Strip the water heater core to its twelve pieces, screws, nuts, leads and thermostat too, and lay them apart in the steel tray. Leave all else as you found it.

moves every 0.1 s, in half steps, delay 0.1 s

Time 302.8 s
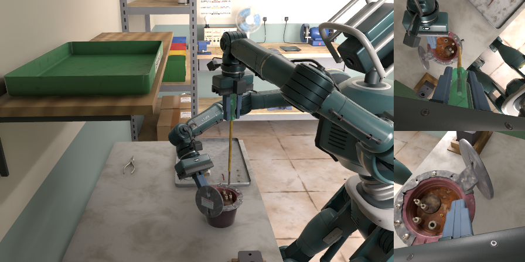C523 R509654477540570440423490437000e539606563 L525595494499600500577501564023e558551427

L499516502499388496500
L499516502500388498500
L499516502500388498500
L497516503499388496500
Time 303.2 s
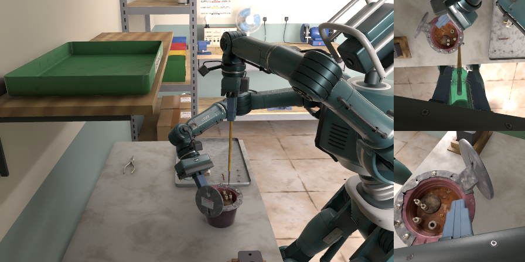C523 R509654477540570440423490437000e539606563 L525595494499600500504500600023e561545429

L497516503499390496500
L499516502500390498500e520474514
L498516500500388498500e522474515
L496518501500396498500e518480516
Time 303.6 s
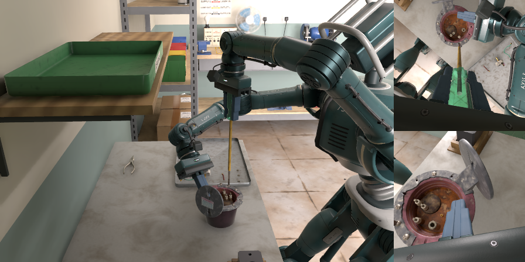C523 R509654477540570440423490437000e539605563 L525595494499600500437500578023e565541431

L496516501500434498500
L498518500501476498500
L498518500501494498500
hold
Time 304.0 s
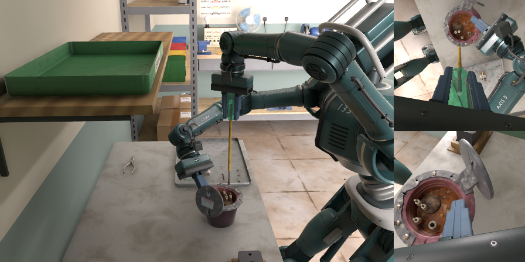C523 R509654477540570440423490437000e539605563 L525595494499600500412499548023e568538433

L498516500501506498500
L498506500501542498500
L500498500501582498500
L500496498501600498500
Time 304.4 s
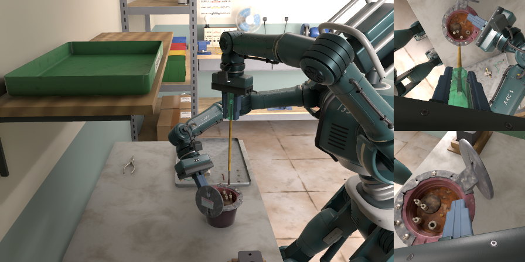C523 R509654477540570440423490437000e539606563 L525595495499600500425500566023e567539433

L500496498502604500500
L500498498500604502500e485518489
L500498498500602502500
L498500500502602500500
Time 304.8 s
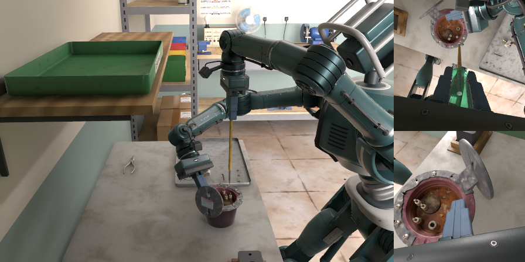C523 R509654477540570440423490437000e539605563 L525594494499600500494500600023e562544429

L498502499502602500500
L498500499500602500500
L498500499500602500500e487518497
L498502499500602500500
